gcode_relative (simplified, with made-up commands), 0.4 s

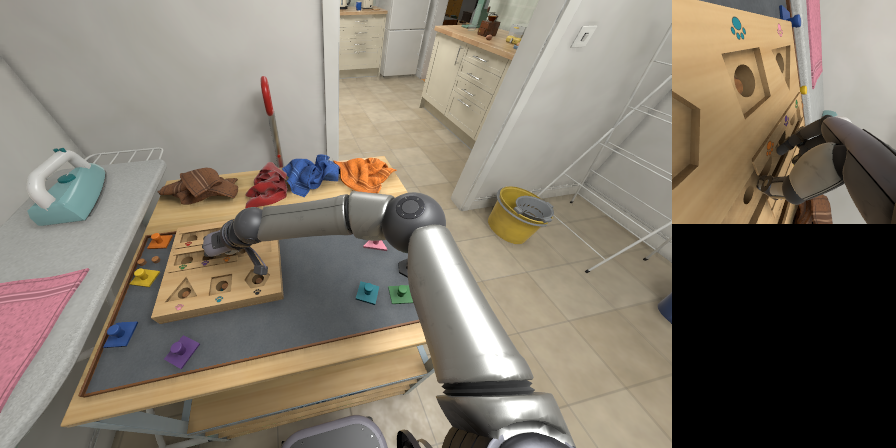R 553 173 901, 51 4 -86, -2 100 3, 19, tips 13 17 105, 13 60 105, 5 36 61, -8 33 55. Base. Head -12 47. Camera 129 -18 1401, 67 -15 -73, -21 -98 0

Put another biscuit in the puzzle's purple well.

G91 G1 X-3.7 Y-9.3 Z14.6 A0.1 B0.3 C-0.3 S18.8
M100 (middle) 0.0 -0.1 1.1
